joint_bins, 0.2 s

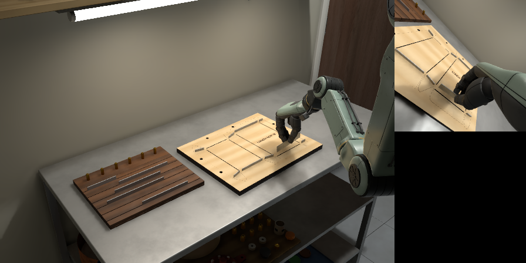R joints 30 -2 111 17 -75 -38, 515 -174 67, 1 -12 -99, 99 11 0, 0, tips 20 48 149, 31 65 150, 8 64 150, -14 51 67. Torso joints 737. Camera -299 771 798, 71 -49 -50, -57 -82 -1

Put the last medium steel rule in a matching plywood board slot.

126 131 125 123 122 130 0 128 128 128 128 128 128 128 128 128 128 128 128 128
